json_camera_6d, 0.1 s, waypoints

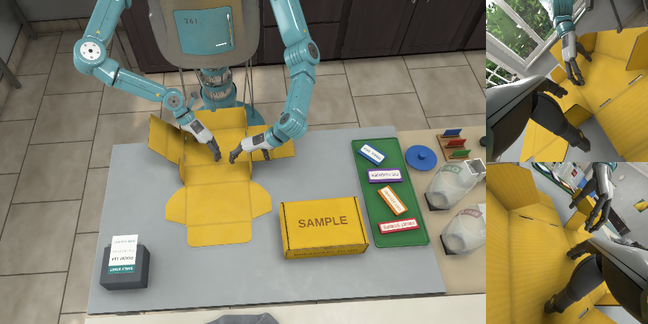R -130 -50 1408, 7 55 83, 72 55 -43, 96, tips 14 -12 122, 21 104 124, 4 106 125. L 24 -14 1315, -9 54 84, 99 -2 12, 96, tips 15 12 123, 21 -102 126, 4 -106 126. Base. Camera 1950, -5 -53 -84
{"right": {"position": [-0.130, -0.050, 1.408], "rotation": [0.692, -0.626, 0.359, 0.719, 0.550, -0.426], "gripper": 0.096, "thumb": [0.014, -0.012, 0.122], "index": [0.021, 0.104, 0.124], "middle": [0.004, 0.106, 0.125]}, "left": {"position": [0.024, -0.014, 1.315], "rotation": [-0.081, -0.840, 0.536, 0.993, -0.019, 0.119], "gripper": 0.096, "thumb": [0.015, 0.012, 0.123], "index": [0.021, -0.102, 0.126], "middle": [0.004, -0.106, 0.126]}, "base": [0.000, 0.000, 0.000]}

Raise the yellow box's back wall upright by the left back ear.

{"right": {"position": [-0.130, -0.045, 1.421], "rotation": [0.686, -0.634, 0.357, 0.725, 0.550, -0.415], "gripper": 0.087, "thumb": [0.014, -0.005, 0.124], "index": [0.021, 0.105, 0.125], "middle": [0.005, 0.106, 0.127]}, "left": {"position": [0.024, -0.007, 1.318], "rotation": [-0.081, -0.841, 0.534, 0.993, -0.019, 0.120], "gripper": 0.088, "thumb": [0.015, 0.005, 0.125], "index": [0.021, -0.096, 0.126], "middle": [0.004, -0.099, 0.126]}, "base": [0.000, 0.000, -0.001]}
